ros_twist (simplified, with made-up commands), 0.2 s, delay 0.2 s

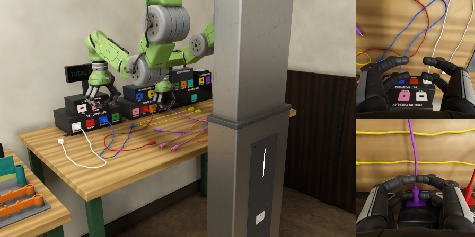R 563 -202 28, -4 0 -100, 0 100 0, 0, tips 18 -6 130, 18 7 130, -18 10 128, -18 -11 128. L 441 205 146, 0 0 -100, 0 100 0, 24, tips 18 20 131, 18 -20 130, -18 -20 130, -18 20 131. Base. Camera -659 762 477, 72 -62 -31, -66 -75 -2

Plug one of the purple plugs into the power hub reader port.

right_twist: {linear: {x: -0.013, y: -0.002, z: -0.005}, angular: {x: 0.00, y: 0.00, z: 0.00}}
right_gripper: {position: 0.000}
right_thumb: {thumb_x: 0.000, thumb_y: 0.000, thumb_z: 0.000}
right_index: {index_x: 0.000, index_y: 0.000, index_z: 0.000}
right_middle: {middle_x: 0.000, middle_y: 0.000, middle_z: 0.000}
right_ring: {ring_x: 0.000, ring_y: 0.000, ring_z: 0.000}
left_twist: {linear: {x: 0.004, y: 0.000, z: -0.002}, angular: {x: 0.00, y: 0.00, z: 0.00}}
left_gripper: {position: 0.024}
left_thumb: {thumb_x: 0.000, thumb_y: 0.000, thumb_z: 0.000}
left_index: {index_x: 0.000, index_y: 0.000, index_z: 0.000}
left_middle: {middle_x: 0.000, middle_y: 0.000, middle_z: 0.000}
left_ring: {ring_x: 0.000, ring_y: 0.000, ring_z: 0.000}
cmd_vel: {linear: {x: 0.000, y: 0.000}, angular: {z: 0.00}}
